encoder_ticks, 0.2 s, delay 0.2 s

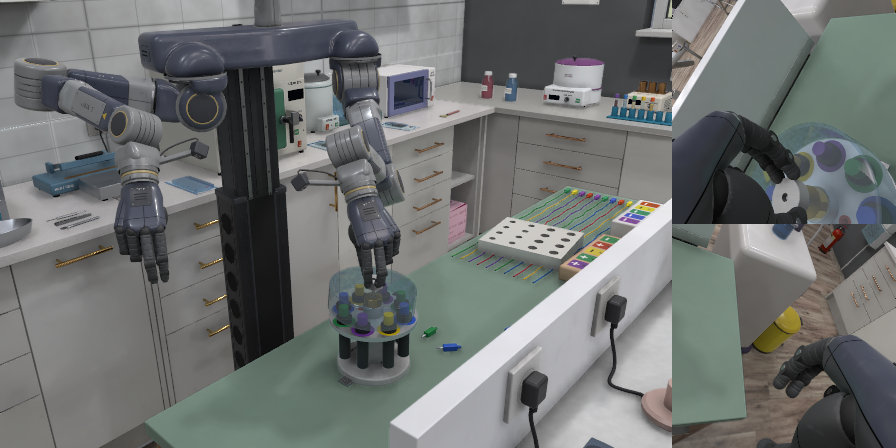R joints 106 101 -94 119 72 -52 46, 379 -440 245, 0 0 -100, 92 -39 0, 45, tips 15 17 124, 24 77 125, 7 77 126, -10 40 66, -21 39 60. L joints -25 50 -25 73 0 -88 26, 538 -122 187, 2 8 -100, -94 35 1, 24, tips 14 -24 124, 24 -60 125, 6 -66 125, -10 -43 56, -22 -42 51. Torso joints 703. Base. Camera 1278 -729 677, -75 54 -38, 59 80 -2
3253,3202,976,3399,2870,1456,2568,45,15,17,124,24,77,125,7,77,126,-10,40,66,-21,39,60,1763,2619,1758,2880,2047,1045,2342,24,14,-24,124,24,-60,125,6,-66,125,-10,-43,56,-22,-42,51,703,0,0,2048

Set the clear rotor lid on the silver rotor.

3253,3202,976,3399,2870,1456,2568,46,15,17,124,24,77,125,7,77,126,-10,40,66,-21,39,60,1763,2607,1756,2874,2042,1061,2346,10,13,-39,120,23,-59,124,6,-52,119,-10,-44,56,-21,-41,52,703,0,0,2048
